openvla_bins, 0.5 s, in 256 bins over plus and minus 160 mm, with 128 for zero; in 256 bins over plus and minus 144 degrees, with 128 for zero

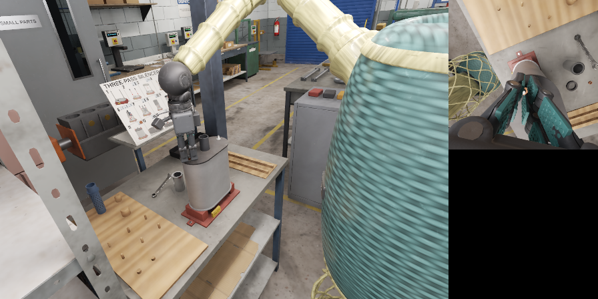R -110 16 737, 8 87 49, -26 -46 85, 8. Base. Camera 627, -7 -87 -49

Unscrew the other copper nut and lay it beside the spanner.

129 128 128 124 84 104 0 128 128 128
